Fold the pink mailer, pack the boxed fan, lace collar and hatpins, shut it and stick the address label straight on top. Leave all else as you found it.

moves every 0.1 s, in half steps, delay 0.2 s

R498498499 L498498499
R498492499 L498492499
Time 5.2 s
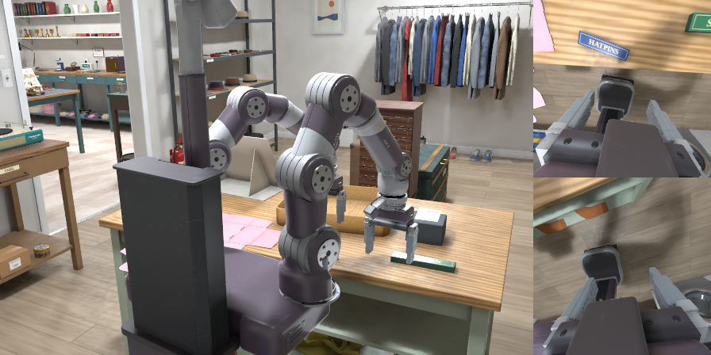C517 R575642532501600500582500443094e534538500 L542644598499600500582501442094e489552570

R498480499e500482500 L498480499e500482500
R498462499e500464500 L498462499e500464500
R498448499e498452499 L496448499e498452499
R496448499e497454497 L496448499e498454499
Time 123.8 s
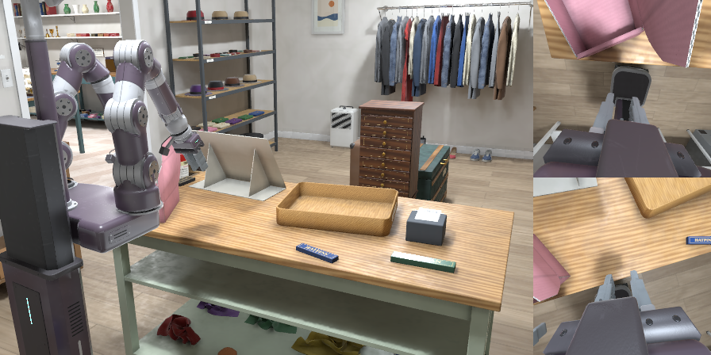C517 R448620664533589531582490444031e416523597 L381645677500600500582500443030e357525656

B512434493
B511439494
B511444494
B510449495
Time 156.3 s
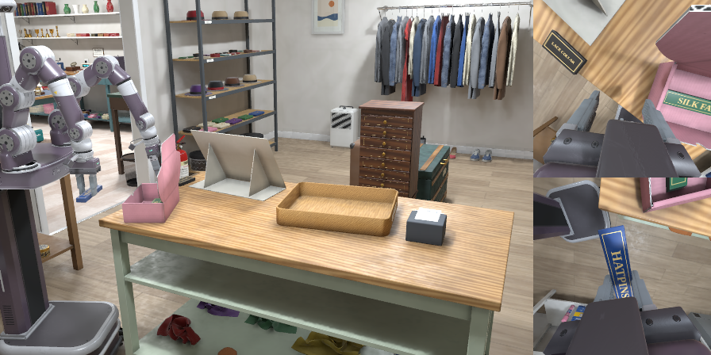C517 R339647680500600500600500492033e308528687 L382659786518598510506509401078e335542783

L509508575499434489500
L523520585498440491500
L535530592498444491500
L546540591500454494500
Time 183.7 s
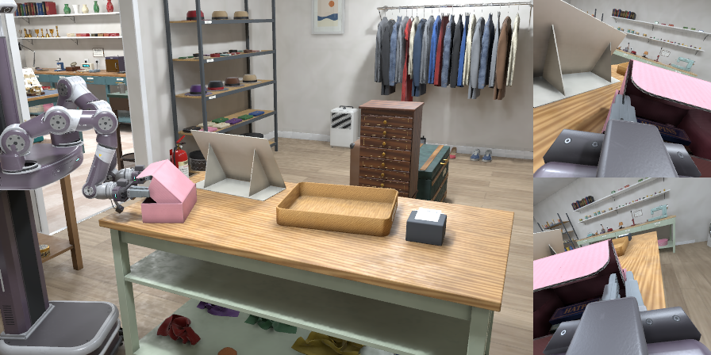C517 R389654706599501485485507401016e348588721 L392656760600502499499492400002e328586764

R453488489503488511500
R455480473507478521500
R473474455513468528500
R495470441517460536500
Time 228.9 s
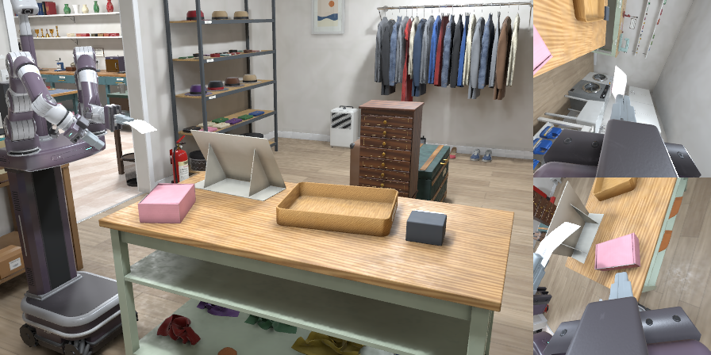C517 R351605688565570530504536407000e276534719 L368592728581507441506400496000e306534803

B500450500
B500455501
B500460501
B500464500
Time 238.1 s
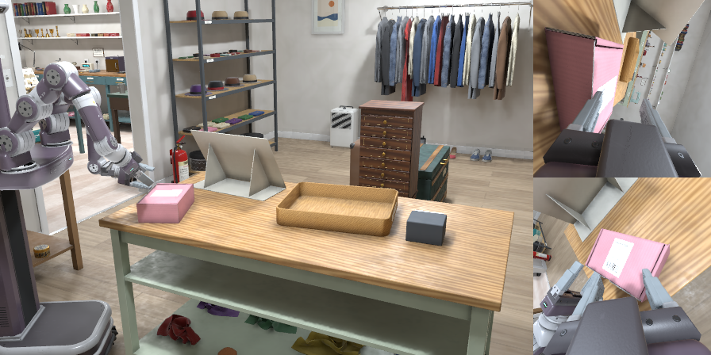C517 R386640708542570558550535421070e327541683 L382652746596524488524403497070e323570755

R490466444 L513470553
L504488522
hold
R500498500
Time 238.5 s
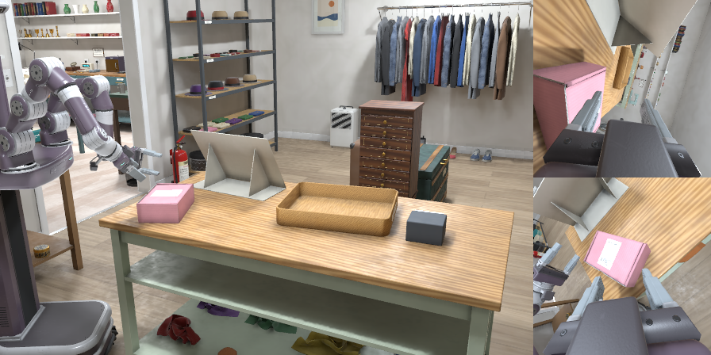C517 R384630691542570558550535421070e320537675 L387644761596524488524403497070e327561770

hold
hold
hold
hold
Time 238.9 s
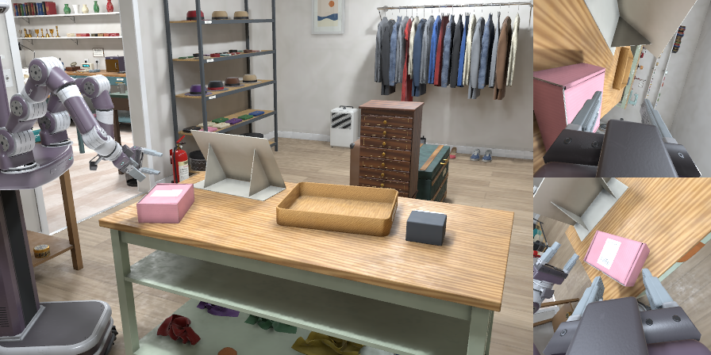C517 R384630691542570557550535421070e320537675 L387644761596524488524403497070e327561770

hold
hold
hold
hold
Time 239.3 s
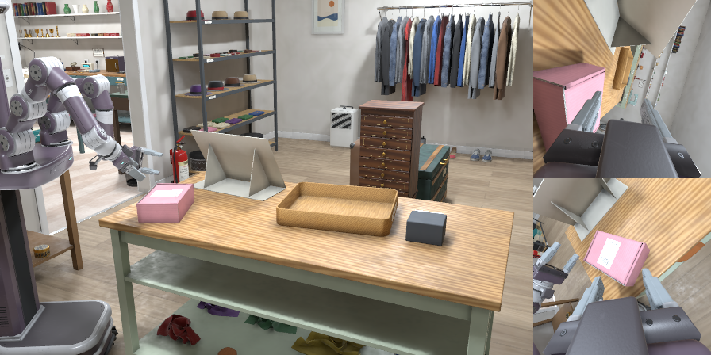C517 R384630691542570557549535421070e320537675 L387644761596524488524403497070e327561770

hold
hold
hold
hold
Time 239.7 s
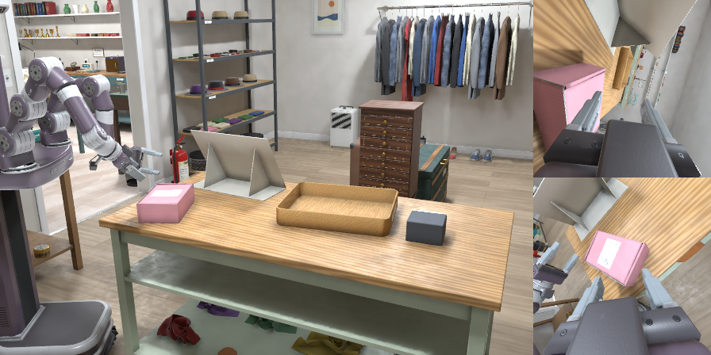C517 R384630691542570557549535421070e320537675 L387644761596524488524403497070e327561770

done
